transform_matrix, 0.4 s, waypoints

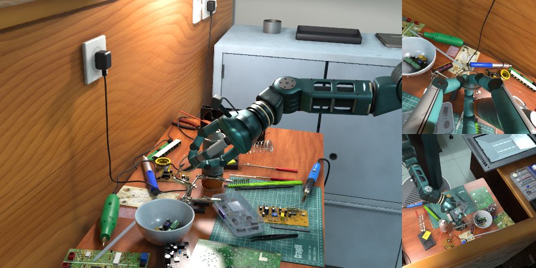R 401 498 102, 45 64 -62, 72 -67 -17, 0, tips 0 -7 151, 5 3 152, -11 6 152. Camera -385 988 563, 77 -49 -40, -53 -85 3
matrix: 0.528 0.721 0.449 0.401 0.369 -0.671 0.643 0.498 0.765 -0.174 -0.620 0.102; gripper: 0.000; thumb: 0.000 -0.007 0.151; index: 0.005 0.003 0.152; middle: -0.011 0.006 0.152

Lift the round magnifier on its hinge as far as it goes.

matrix: 0.536 0.727 0.429 0.401 0.443 -0.674 0.591 0.503 0.719 -0.127 -0.683 0.107; gripper: 0.013; thumb: 0.000 0.010 0.140; index: -0.017 -0.010 0.134; middle: 0.013 -0.008 0.135
